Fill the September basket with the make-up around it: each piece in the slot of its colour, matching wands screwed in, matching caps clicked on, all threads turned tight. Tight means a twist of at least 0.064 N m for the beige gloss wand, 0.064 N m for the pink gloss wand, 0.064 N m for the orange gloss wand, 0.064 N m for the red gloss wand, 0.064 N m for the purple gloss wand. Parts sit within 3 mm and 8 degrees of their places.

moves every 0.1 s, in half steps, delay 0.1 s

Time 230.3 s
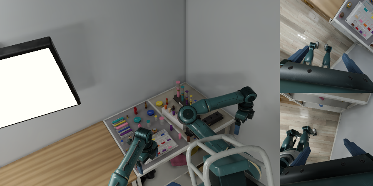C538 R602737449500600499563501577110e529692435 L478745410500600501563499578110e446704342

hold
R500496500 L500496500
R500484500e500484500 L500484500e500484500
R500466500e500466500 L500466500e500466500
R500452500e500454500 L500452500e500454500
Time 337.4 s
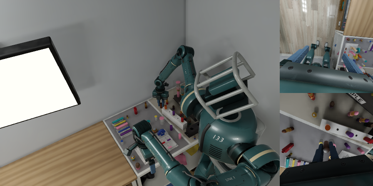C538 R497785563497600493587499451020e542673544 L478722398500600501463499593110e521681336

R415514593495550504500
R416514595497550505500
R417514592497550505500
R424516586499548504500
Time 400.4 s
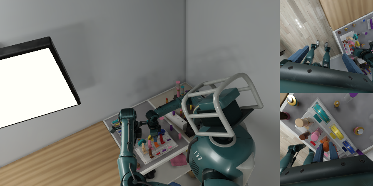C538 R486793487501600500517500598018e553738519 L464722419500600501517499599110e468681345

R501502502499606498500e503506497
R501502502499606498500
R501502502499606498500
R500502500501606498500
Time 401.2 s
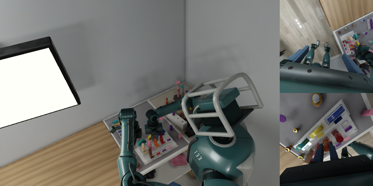C538 R486794487500600498599499485018e554744517 L464722419500600501517499599110e468681345

R500502500500606500500
R500502500500598500500
R500502500500562500500
R500502500500524500500
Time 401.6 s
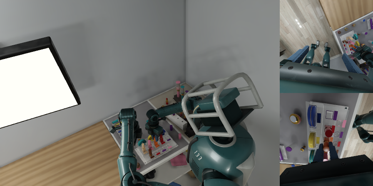C538 R486794487499600498570499428018e556747515 L464722419500600501517499599110e468681345

hold
R500502500500500500500
R500502500500500500510
R500502500500500500507
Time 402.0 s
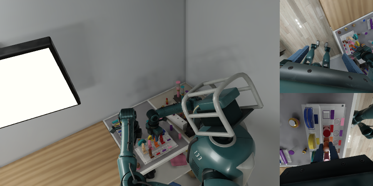C538 R486794487499600499568500427022e556748515 L463722419500600501517499599110e468681345

hold
hold
R500500500500490500500
R500500500500450500500
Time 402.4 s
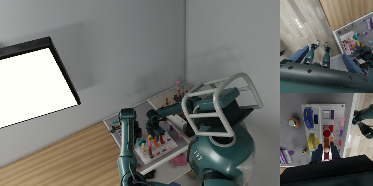C538 R486794487499600498570499428025e556747515 L463722419500600501517499599110e468681345

R500498500500406500500
R500498500501382502500
R500500500499378502500
R500500500499380502500
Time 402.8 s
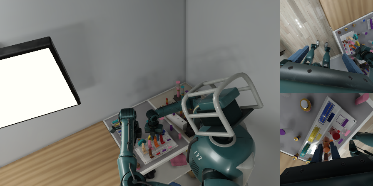C538 R486794487500600499600500497025e555743517 L463722419500600501517499599110e468681345

R500500500501380502500
R500500500501380502500
R498500501501378502500
R498500501500378500500
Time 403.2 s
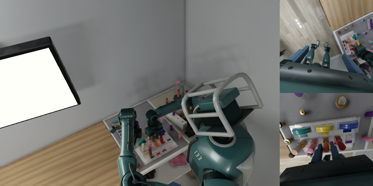C538 R486794487501600500566500575025e553740519 L463722420500600501517499599110e468681345

R500500500500378500500
R500500500501380502500
R500500500501380502500
R500500500501380502500
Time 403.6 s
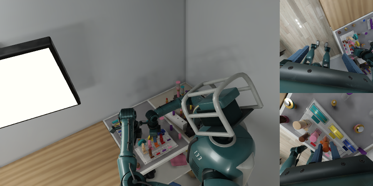C538 R486794487501600501483499599025e552737520 L463722420500600501517499599110e468681345

R500500500501378502500
R500500500501378502500
R500500500500378500500
R498498501500378500500
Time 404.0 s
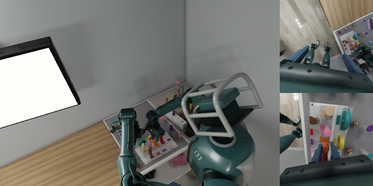C538 R486794487500600502413499549025e552734521 L464722420500600501517499599110e468681345

R500500500501378502500
R500500500499380502500
R500500500499380502500
R500500500501380502500
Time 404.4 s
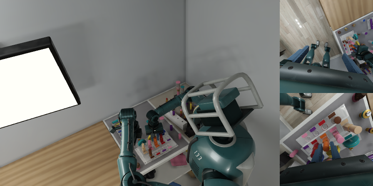C538 R486794487498600500407499464025e552732522 L464722420500600501517499599110e468681345

R500500500501378502500
R502500499501380502500
R500500500501380502496
R499500498501378502500
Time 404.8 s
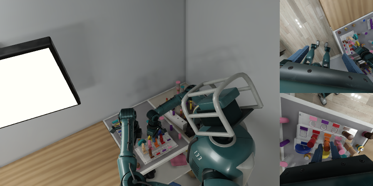C538 R486794487498600499469499405025e552730522 L463722420500600501517499599110e468681345

R500500500500386500500
R500500500500430500496
R500500500500474500500
R500500500500496500496
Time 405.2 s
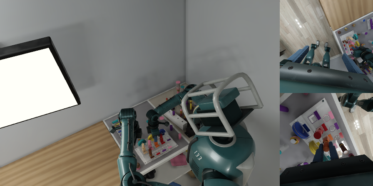C538 R486794487499600499522499402019e552729523 L463722419500600501517499599110e468681345

hold
hold
R500500500500508500500
R500500500500548500500
R500500500500594500500e501496502
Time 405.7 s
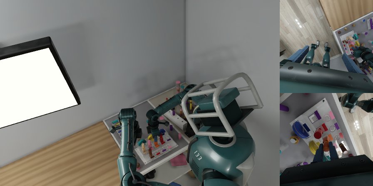C538 R486794487499600499517499401018e552729523 L463722420500600501517499599110e468681345

R500500500499618498500
R500500500499620498500
R500500500499620498500
R500500500500620500500
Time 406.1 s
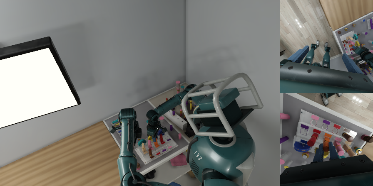C538 R486794487499600500438499422018e552730522 L463722420500600501517499599110e468681345

R500500500500622500500
R499500498499622498500
R499500498499620498500
R498500501499620498500
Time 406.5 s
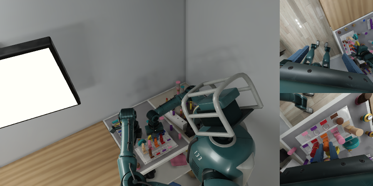C538 R486794487499600501400499498018e552732522 L463722420500600501517499599110e468681345

R498502501500622500500
R498502501500622500500
R498500501500622500500
R498500501500620500500
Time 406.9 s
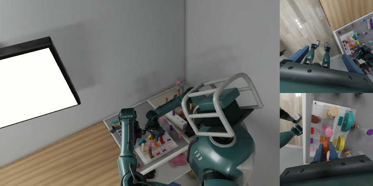C538 R486794487500600501428499569018e552734521 L464722419500600501517499599110e468681345

R498500501500622500500
R498500501499622498500
R499500502499622498500
R499500502500620500500
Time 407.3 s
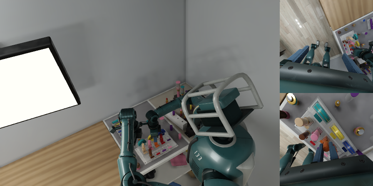C538 R486794487502600500519500598018e552738519 L464722419500600501517499599110e468681345

R499500502502620499500
R498500501501622498500
R501500502501624498500
R501500502500622500500
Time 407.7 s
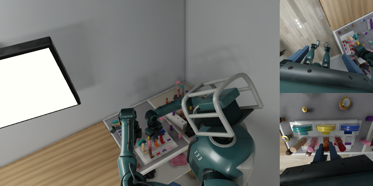C538 R486794487502600499588499548018e553742518 L463722419500600501517499599110e468681345

R500500500502622499500
R500500500501620498500e504514493
R501500502499620498500
R501500502499614498500
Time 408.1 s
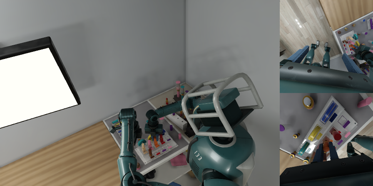C538 R486794487500600498593499463019e555745516 L463722419500600501517499599110e468681345

R501500502499572498500
R500500500499528498500
hold
hold
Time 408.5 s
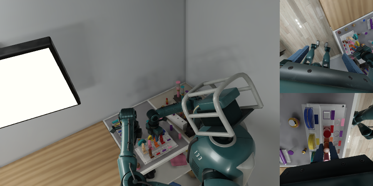C538 R486794487499600498568499427018e556747515 L464722419500600501517499599110e468681345

R498500499500500500510
R498500499500500500507
hold
hold
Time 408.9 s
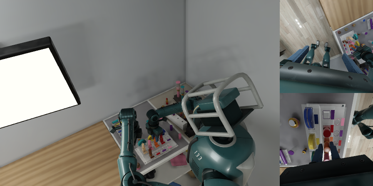C538 R486794487499600498568499427025e556747515 L463722420500600501517499599110e468681345

R502502499500492500500
R500502500500452500500
R500500500501408502500
R500498500501384502500
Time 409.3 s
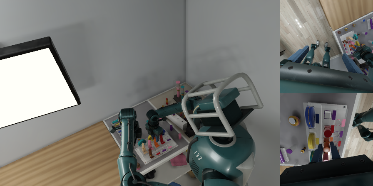C538 R486794487500600498583499445025e555745516 L463722420500600501517499599110e468681345

R500498500501382502500
R500500500500382500500
R500500500500382500500
R500500500499380502500
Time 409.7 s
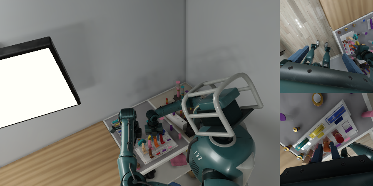C538 R486794487501600499596499527025e553741518 L463722420500600501517499599110e468681345

R500500500499380502500
R500500500501380502500
R498500501501380502500
R500500500501380502500
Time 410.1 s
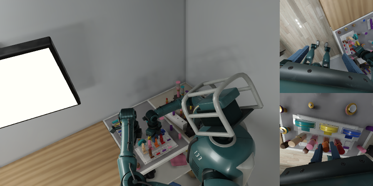C538 R486794487501600500541500591025e553738519 L463722420500600501517499599110e468681345

R500500500501380502500
R500500500500382500500
R498500501500382500500
R500500500501382502500
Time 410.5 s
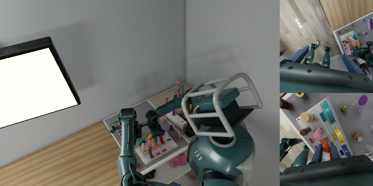C538 R485794487501600501456499590025e552736520 L463722420500600501517499599110e468681345

R500500500501380502500
R500500500501380502500
R500500500501382502500
R500500500501382502500
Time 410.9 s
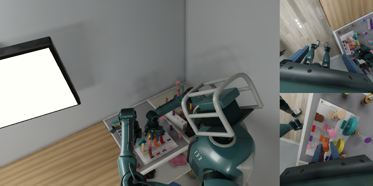C538 R485794487499600502403499524025e552733521 L463722420500600501517499599110e468681345

R500500500500380500496
R500500500500380500500
R500500500499388502500
R500500500499430502496
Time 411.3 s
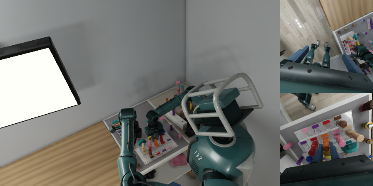C538 R485794487499600500419499441021e552731522 L463722419500600501517499599110e468681345

R500498500500482500500
R499500498500542500496
R500500500499592498500
R500500500499614498500e498504499
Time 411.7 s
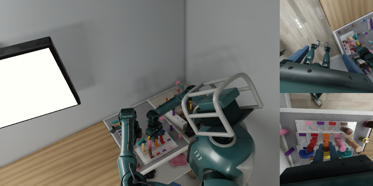C538 R486794487498600500418499443019e552732522 L463722420500600501517499599110e468681345

R498500501500618500500
R500500500500618500500
R499500498500618500500
R498500499500618500500
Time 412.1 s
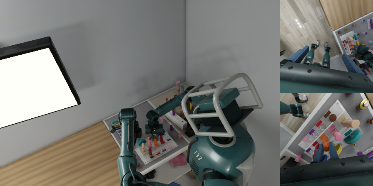C538 R486794487500600502403499524019e552733521 L464722420500600501517499599110e468681345

R498500499498620501500
R498502501500620500500
R499502502499620498500
R499502502499620498500
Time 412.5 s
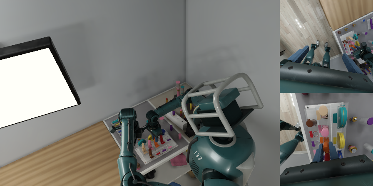C538 R486794487500600501446499584019e552735521 L464722419500600501517499599110e468681345

R499500502500620500500
R499500502499620498500
R499500502499618498500
R501502502499618498500
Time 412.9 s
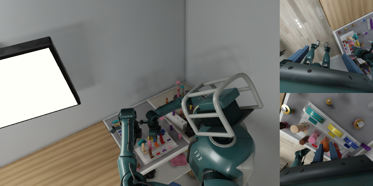C538 R486794487501600500539500592019e553739519 L463722419500600501517499599110e468681345

R501502502499620498500
R500502500499620498500
R500502500499618498500e505510494
R502500499499618498500
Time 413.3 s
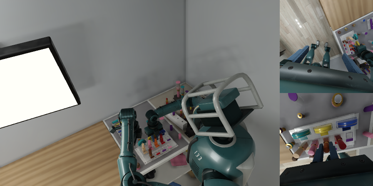C538 R485794487501600499595500530019e554742518 L463722420500600501517499599110e468681345

R499502498499620498500
R499502498501618498500
R500502500501612498500
R500502500499572498500
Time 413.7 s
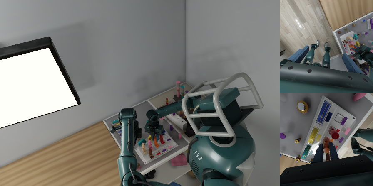C538 R486794487499600498585500448019e556746516 L464722419500600501517499599110e468681345

hold
hold
hold
R498502501500488500500
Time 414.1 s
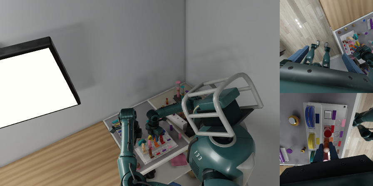C538 R486794487499600498572499431018e556746515 L464722419500600501517499599110e468681345

R498502501500476500506
R500500500500480500500
R500500500500492500510
R500500500500498500509
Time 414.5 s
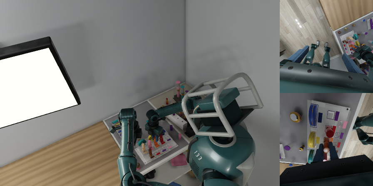C538 R486794487500600498580499440018e555746516 L463722419500600501517499599110e468681345

hold
hold
hold
hold
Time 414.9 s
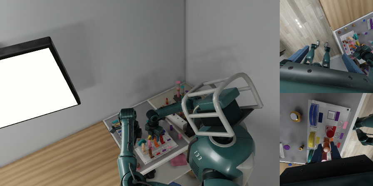C538 R486794487500600498580499440027e555746516 L463722420500600501517499599110e468681345

hold
hold
hold
hold
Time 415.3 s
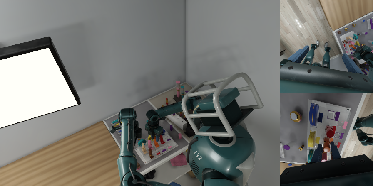C538 R486794487500600498580499440027e555746516 L463722420500600501517499599110e468681345

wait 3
R500472500
R502440501500498500500
R514416512500488500500
R530414522500474500506
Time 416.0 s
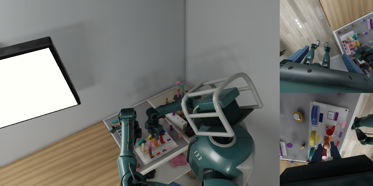C538 R486788487499600498580499440027e555744517 L463722420500600501517499599110e468681345

R546436534500462500500
R554468540500454500500
R560484545500450500500e571374533
R555486542500452500500
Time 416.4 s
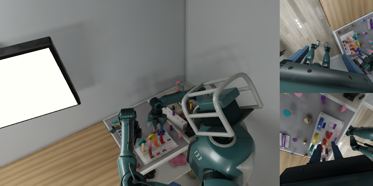C538 R496775495500600498594500467033e567722525 L463722420500600501517499599110e468681345

R545488532500458500500e531308507
R538488528500464500500e517338488
R539488532501466502500
R540490534501466502500
